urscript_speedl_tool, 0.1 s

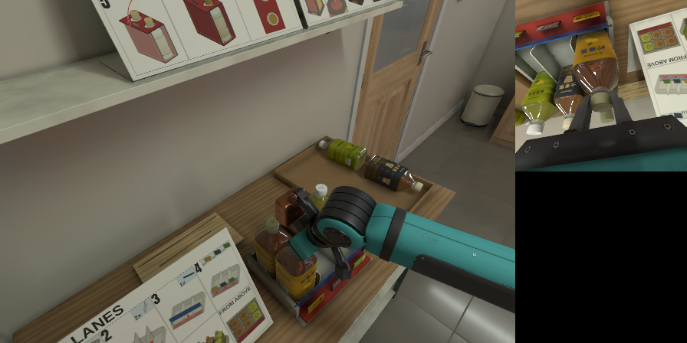R 56 555 396, -32 87 38, -77 1 -64, 33. Camera 769, -4 63 78, 100 7 0

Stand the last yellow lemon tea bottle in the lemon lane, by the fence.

speedl(in_tool([0.020, -0.002, 0.038, 0.00, 0.03, 0.00]), a=5)
rq_move(143)
